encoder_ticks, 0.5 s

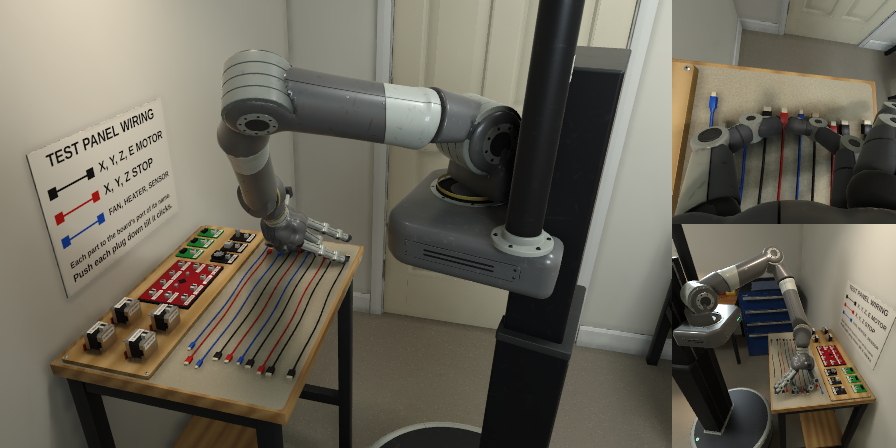R joints -51 71 -48 117 -138 -21 -22, 510 -109 11, 5 -59 -81, -97 -23 11, 5, tips 0 -14 156, 30 124 158, 0 14 160, -30 124 158. Torso joints 848. Base. Camera -155 898 694, 43 -78 -45, -88 -48 -1
1471,2859,1502,3381,480,1806,1798,5,0,-14,156,30,124,158,0,14,160,-30,124,158,848,0,0,2048

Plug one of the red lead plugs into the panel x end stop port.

1474,2869,1506,3374,483,1804,1802,12,0,-21,162,30,125,157,0,14,160,-30,128,152,848,0,0,2048
